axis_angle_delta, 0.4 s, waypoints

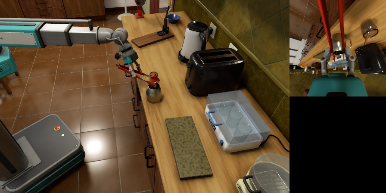R 541 -598 127, 8 -45 -89, 98 19 0, 34. Camera -23 -1247 785, 50 52 -69, 72 -69 0

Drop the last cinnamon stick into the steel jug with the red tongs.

position: 0.6 0.3 0.0; rotation: -0.23 0.22 -0.95 1.6; gripper: 3.4
